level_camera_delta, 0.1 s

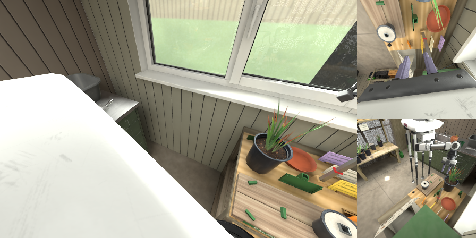R 565 281 243, 32 94 -11, 29 1 96, 36. Base. Head 43 42. Camera 681, 0 67 74, 100 0 0

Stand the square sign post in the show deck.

R554518501499509496500 B500500500
